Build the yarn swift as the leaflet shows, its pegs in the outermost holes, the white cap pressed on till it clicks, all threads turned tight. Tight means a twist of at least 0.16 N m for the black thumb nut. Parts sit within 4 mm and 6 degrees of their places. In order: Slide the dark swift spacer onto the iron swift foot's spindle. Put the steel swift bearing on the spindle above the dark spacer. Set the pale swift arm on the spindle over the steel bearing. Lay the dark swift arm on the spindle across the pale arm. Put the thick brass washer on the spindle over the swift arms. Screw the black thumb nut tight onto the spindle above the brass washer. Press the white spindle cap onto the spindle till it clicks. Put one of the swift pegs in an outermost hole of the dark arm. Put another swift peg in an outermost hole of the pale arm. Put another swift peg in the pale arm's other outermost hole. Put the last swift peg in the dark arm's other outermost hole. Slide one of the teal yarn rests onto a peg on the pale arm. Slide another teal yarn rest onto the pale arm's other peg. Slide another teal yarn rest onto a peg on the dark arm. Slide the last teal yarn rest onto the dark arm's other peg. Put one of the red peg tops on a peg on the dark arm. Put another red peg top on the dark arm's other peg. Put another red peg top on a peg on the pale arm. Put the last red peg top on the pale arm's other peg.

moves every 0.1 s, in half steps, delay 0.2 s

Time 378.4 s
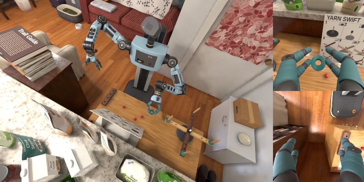C557 R425723459500600500594500465112t519434631i519566631m481566631r481434631e439664535 L561721350477556420404500528034t519525631i519475631m481473631r481526631e637731415

L624456482500488500500
L627458486500488500500r500493499
L628462492500488500500m500507499
L631468495
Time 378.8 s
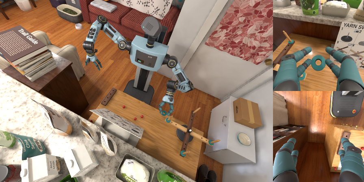C557 R425723459500600500594500465112t519434631i519566631m481566631r481434631e439664535 L583713345482556419402499521034t519525631i519475631m481474631r481526631e650724422

L631474500499494497500m500508499
L632480505m500508498
L635488513
L634494522m500508498r500492498
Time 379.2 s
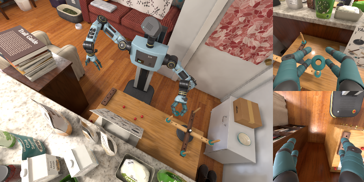C557 R425723459500600500594500465112t519434631i519566631m481566631r481434631e439664535 L606707344485556419402499518034t519525631i519475631m481474631r481526631e655727432

L633504529m500508498
L629512535
L626520545r500491498
L621528554
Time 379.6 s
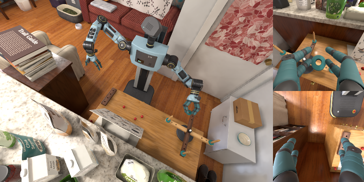C557 R425723459500600500594500465112t519434631i519566631m481566631r481434631e439664535 L630706347485556418402499518034t519525631i519475631m481474631r481526631e653735440

L614536562m500509498
L609544568e481532551
L596548570e481528551
L580550570r500490498
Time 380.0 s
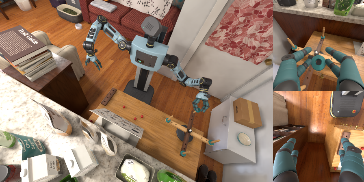C557 R425723459500600500594500465112t519434631i519566631m481566631r481434631e439664535 L652711356485555418402500517034t519525631i519475631m481474631r481526631e649741448

L562546562
L542542551
L525530537
L512518520m500510498
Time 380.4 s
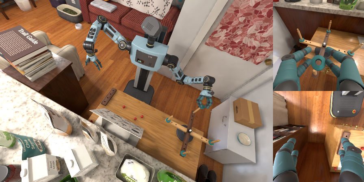C557 R425723460500600500594500465112t519434631i519566631m481566631r481434631e439664535 L666719368486555418401500517034t519525631i519475631m481474631r481526631e645746456

Lr500490498
hold
Lr500489498
hold
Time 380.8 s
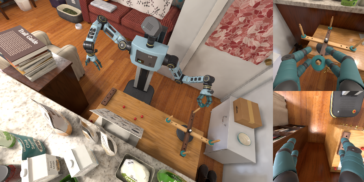C557 R425723459500600500594500465112t519434631i519566631m481566631r481434631e439664535 L668722371486556418401500517034t519525631i519475631m481474631r481526631e644747458

hold
Lr500489497
Lm500511497
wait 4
Lm500512497
L499500502
hold
Lr500488497
hold
hold
L500512491
L498524483m500513497r500488496
